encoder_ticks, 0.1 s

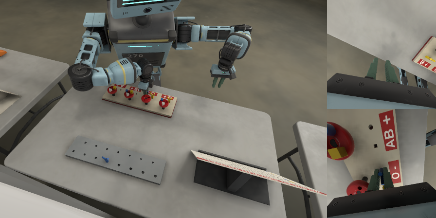R joints 120 12 -99 127 -98 84 49, 308 -4 46, 0 0 -100, -91 41 0, 12. L joints 146 79 -101 122 -80 98 -146, 406 386 182, 0 1 -100, -18 -98 -1, 21. Torso joints 318. Base. Camera 1008 -37 788, -60 13 -79, 14 99 6
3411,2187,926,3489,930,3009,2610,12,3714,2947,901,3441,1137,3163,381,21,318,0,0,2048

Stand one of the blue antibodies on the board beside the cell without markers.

3404,2187,919,3486,920,3006,2615,0,3714,2947,901,3441,1137,3163,381,21,318,0,0,2048
